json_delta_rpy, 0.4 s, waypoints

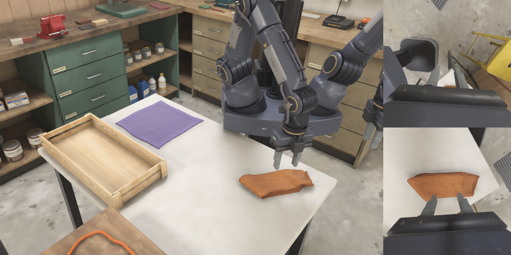R 429 -56 893, 0 0 -100, -27 96 0, 51. L 367 211 944, -1 0 -100, 100 1 -1, 35. Base. Camera 1171 -321 1528, -82 -3 -57, -4 100 0

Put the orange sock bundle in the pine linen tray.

{"right": {"position": {"x": -5.5, "y": -2.4, "z": -61.8}, "rotation": {"roll": 0.4, "pitch": -0.3, "yaw": -3.7}}}
